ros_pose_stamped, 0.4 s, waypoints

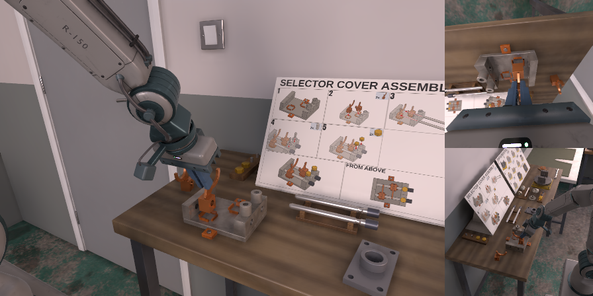R 428 -140 100, 48 -2 -87, 3 100 -1, 5. Base. Camera -18 -437 373, 82 46 -35, 47 -88 -5
pose: {position: {x: 0.4280, y: -0.1395, z: 0.1002}, orientation: {x: 0.015, y: 0.968, z: -0.007, w: 0.251}}
gripper: {position: 0.0054}
base: {forward: 0.0000, left: 0.0000, turn_left: 0.000}

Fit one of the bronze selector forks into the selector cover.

pose: {position: {x: 0.4286, y: -0.1382, z: 0.0953}, orientation: {x: 0.015, y: 0.968, z: -0.008, w: 0.252}}
gripper: {position: 0.0000}
base: {forward: 0.0001, left: 0.0000, turn_left: 0.000}
